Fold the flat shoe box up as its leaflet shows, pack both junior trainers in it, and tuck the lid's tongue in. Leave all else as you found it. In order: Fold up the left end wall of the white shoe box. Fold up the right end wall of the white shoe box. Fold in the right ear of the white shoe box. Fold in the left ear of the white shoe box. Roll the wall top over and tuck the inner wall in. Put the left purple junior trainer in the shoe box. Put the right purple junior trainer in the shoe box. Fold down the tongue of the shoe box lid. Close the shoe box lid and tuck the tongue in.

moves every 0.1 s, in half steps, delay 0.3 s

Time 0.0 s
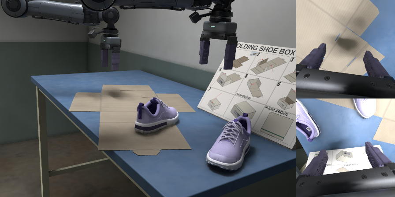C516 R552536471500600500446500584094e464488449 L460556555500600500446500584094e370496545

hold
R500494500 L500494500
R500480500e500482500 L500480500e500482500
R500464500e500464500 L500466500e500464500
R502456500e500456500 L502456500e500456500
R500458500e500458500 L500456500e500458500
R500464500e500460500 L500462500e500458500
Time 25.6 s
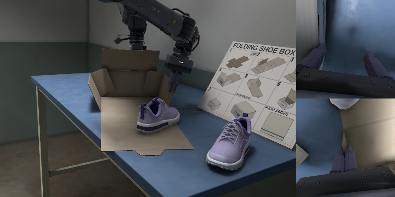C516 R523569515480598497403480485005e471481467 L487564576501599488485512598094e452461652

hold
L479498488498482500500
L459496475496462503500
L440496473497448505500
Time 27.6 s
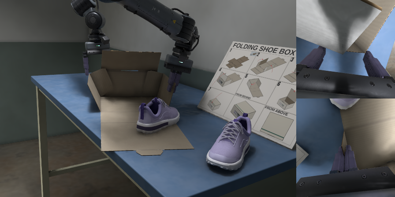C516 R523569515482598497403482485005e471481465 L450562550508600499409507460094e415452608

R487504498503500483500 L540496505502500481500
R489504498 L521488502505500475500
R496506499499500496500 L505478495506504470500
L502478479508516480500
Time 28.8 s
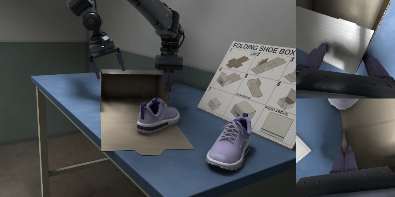C516 R520568514500600500401500484005e477476444 L464560536531595505407531479094e421457593

L496536513495500525500
L490528520492500522500
L483518526488500521500
L479508528484500521500
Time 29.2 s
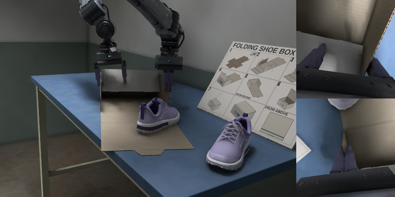C516 R520568514500600500401500484005e477476444 L465570535509600502402510484094e426462590

L481504526485500519500
L489502516490500510500e492494522
L495500507
hold
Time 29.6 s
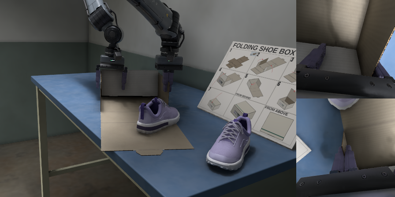C516 R520568514500600500401500484005e477476444 L462574539493600493401492485094e425462594

hold
L498512502504500501500
L496522503
L498526500504498501500
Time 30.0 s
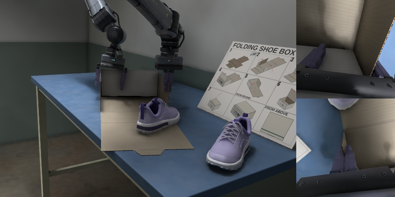C516 R520568514500600500401500484005e477476444 L461574541489599489402487485094e424461597

L496532501503500504491
hold
hold
L493516503498500509500
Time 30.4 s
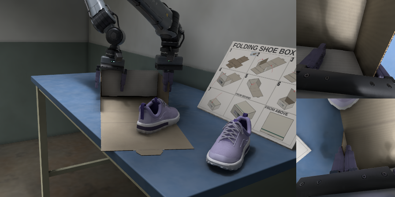C516 R520568514500600500401500484005e477475444 L461576541490599492402489484094e425462596

hold
hold
L494516503
L493516507503500507500
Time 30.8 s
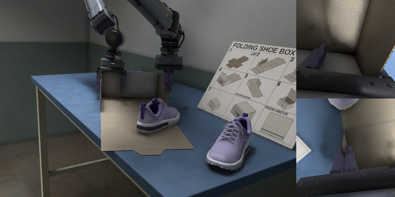C516 R520568514500600500401500484005e477476444 L462578541491599494402491484090e426463595

L492518514510500508500
L492516514510498510500
L494516513508498509500
L494516513505498507500
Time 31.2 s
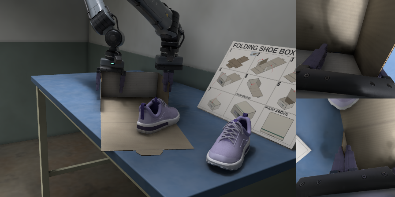C516 R520568514500600500401500484005e477476444 L461578542491599496402490484087e427463595

L494516513503500507507
L494516513503500507500
L494516513
hold
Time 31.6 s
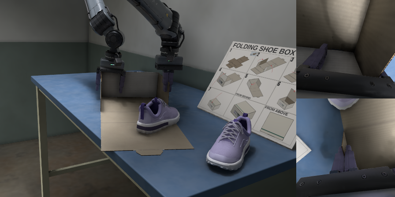C516 R520568514500600500401500484005e477476444 L461578543489599503402490483087e429465592

hold
L496516511499498506500
hold
L494514511
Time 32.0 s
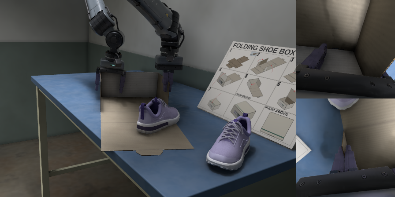C516 R520568514500600500401500484005e477476444 L461578544488599505402489484094e430465592

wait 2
L495508505497498507500
L496502501493498507500
L497498496493500507500
L499498496495500505500
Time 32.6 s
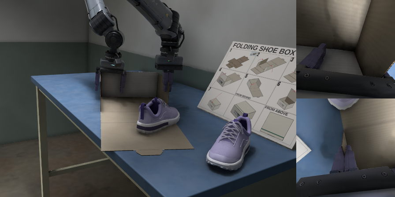C516 R520568514500600500401500484005e477476444 L461578544489599505402490483094e430465592

R498506500 L500498498
hold
hold
hold
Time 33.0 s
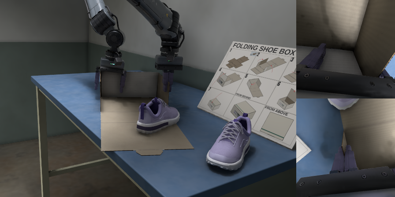C516 R520568514500600500401500484005e477476444 L460578543488599501402488484094e428464593

L500506500
L500512500
L500514500e508506500
L500516500498500502500e509508502
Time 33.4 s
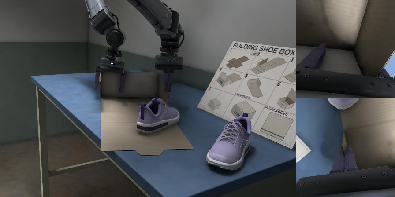C516 R520568514500600500401500484005e477476444 L460577543487599501402487484094e428464593

hold
hold
hold
hold
